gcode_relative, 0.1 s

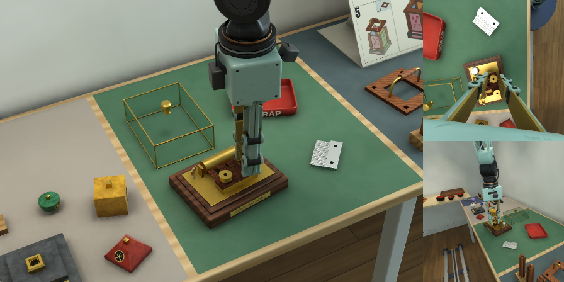R 551 -426 86, 0 0 -100, 21 98 0, 32. Camera 942 328 862, -30 -69 -66, -91 42 -4

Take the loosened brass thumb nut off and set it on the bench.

G91 G1 X0.0 Y0.0 Z0.0 A0.0 B0.0 C0.0 S0.3
